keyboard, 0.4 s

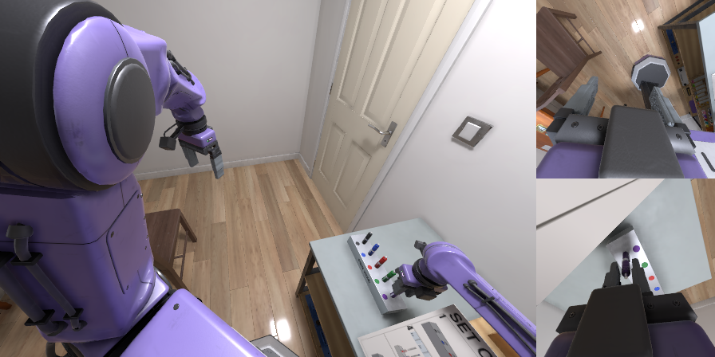R 422 639 175, 0 100 0, -98 0 21, 24. L -185 335 412, 0 100 0, 86 0 -51, 94. Base. Camera 757, 0 68 73, 100 0 0

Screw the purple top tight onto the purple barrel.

R> q11
